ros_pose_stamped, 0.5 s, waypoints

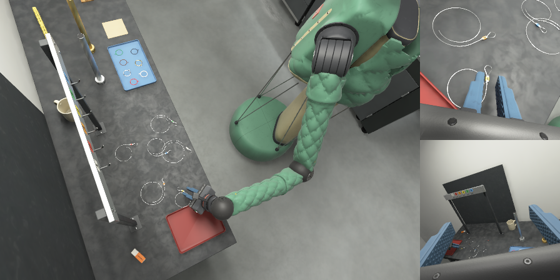R 684 -106 727, 37 93 -7, 92 -37 -12, 110. L 395 832 53, 70 -16 -70, -23 -97 0, 18. Camera 407 1018 1198, -2 -37 -93, -93 -33 15
right_pose: {position: {x: 0.6840, y: -0.1059, z: 0.7268}, orientation: {x: -0.630, y: -0.373, z: -0.539, w: 0.417}}
right_gripper: {position: 0.1100}
left_pose: {position: {x: 0.3954, y: 0.8322, z: 0.0526}, orientation: {x: 0.916, y: -0.104, z: 0.385, w: 0.045}}
left_gripper: {position: 0.0184}

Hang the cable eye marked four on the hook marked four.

right_pose: {position: {x: 0.6838, y: -0.1060, z: 0.7269}, orientation: {x: -0.629, y: -0.373, z: -0.539, w: 0.417}}
left_pose: {position: {x: 0.4146, y: 0.8278, z: 0.0146}, orientation: {x: 0.919, y: -0.071, z: 0.388, w: 0.028}}
